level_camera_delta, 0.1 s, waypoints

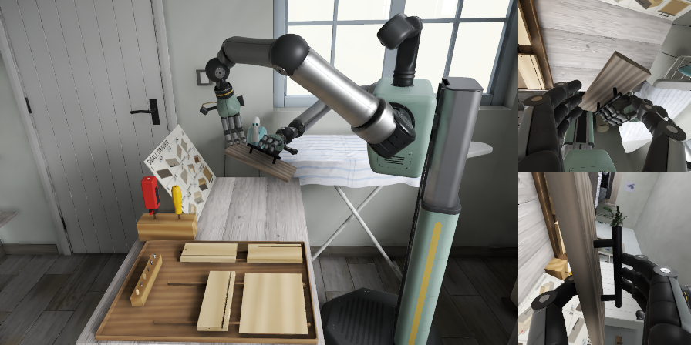R 8 493 1208, -39 0 -92, 27 -96 -12, 47, tips 0 -34 144, 23 31 146, 0 31 146, -23 31 147. L -84 396 1174, 21 96 17, -3 -17 99, 76, tips 0 52 145, 23 -42 147, 0 -42 147, -23 -42 147. Base. Camera 725, -1 42 91, 100 2 0

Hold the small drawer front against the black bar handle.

R522489529510502524485t500537485i500479495m500479494r500479495 L496504498507478487485t500490500i500504500m500504500r500504500 B500500500
